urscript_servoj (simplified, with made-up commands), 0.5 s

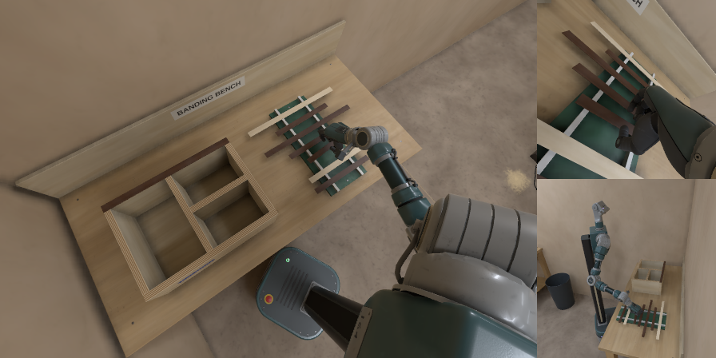R joints -27 16 46 92 45 -50 -27, 244 -528 820, -1 0 -100, 92 -40 -1, 16, tips 17 25 106, 17 69 107, 6 43 74, -10 40 66, -22 39 59. Torso joints 867. Base. Camera 275 -32 1645, 12 -30 -95, -88 -48 4
servoj([-0.4725, 0.2709, 0.8092, 1.5989, 0.7876, -0.8641, -0.4766])
rq_move(212)
set_thumb([0.017, 0.025, 0.106])
set_index([0.017, 0.069, 0.107])
set_middle([0.006, 0.043, 0.074])
set_ring([-0.010, 0.040, 0.066])
set_little([-0.022, 0.039, 0.059])
set_torso([0.867])
set_base([0.000, 0.000, 0.0000])

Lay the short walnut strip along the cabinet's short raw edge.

servoj([-0.4630, 0.2713, 0.7904, 1.5240, 0.8339, -0.8044, -0.5413])
rq_move(213)
set_middle([0.006, 0.044, 0.074])
set_little([-0.021, 0.039, 0.060])
set_base([0.000, 0.000, 0.0002])
